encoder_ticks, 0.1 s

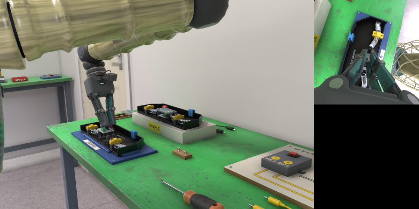R joints 99 14 76 119 97 97 -166, 500 64 75, 0 -38 -93, -100 1 0, 11. Torso joints 590. Camera 107 -867 350, 52 83 -22, 84 -54 -4
3172,2203,2913,3403,3154,3151,161,11,590

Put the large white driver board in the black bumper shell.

3174,2203,2909,3405,3153,3147,162,8,590
